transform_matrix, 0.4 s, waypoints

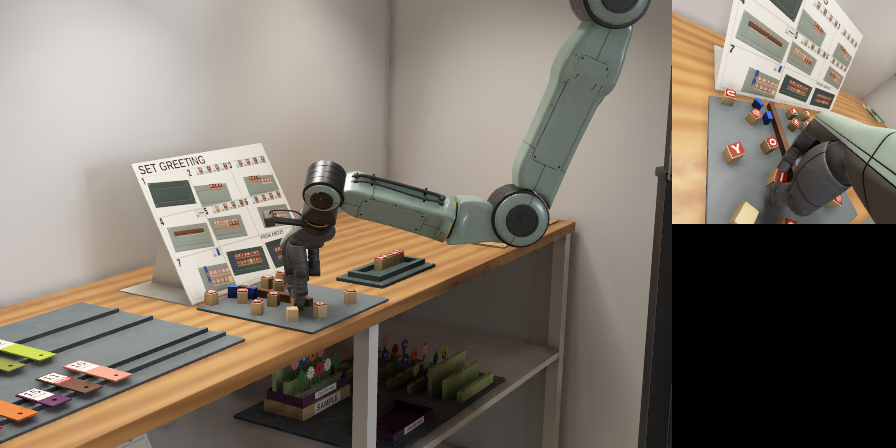R 607 -108 887, 0 0 -100, 24 -97 0, 5, tips 20 38 148, 21 73 150, 8 52 87, -13 49 77. Base. Camera 586 1801 1419, -3 -98 -20, -100 2 1
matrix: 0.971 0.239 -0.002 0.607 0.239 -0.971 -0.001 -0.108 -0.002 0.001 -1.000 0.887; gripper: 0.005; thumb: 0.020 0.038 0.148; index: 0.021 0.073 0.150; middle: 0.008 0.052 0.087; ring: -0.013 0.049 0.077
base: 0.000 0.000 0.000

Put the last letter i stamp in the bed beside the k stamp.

matrix: 0.969 0.247 -0.001 0.606 0.247 -0.969 -0.001 -0.109 -0.002 0.001 -1.000 0.920; gripper: 0.000; thumb: 0.020 0.045 0.147; index: 0.022 0.068 0.148; middle: 0.008 0.052 0.082; ring: -0.013 0.049 0.073
base: 0.000 0.000 -0.001
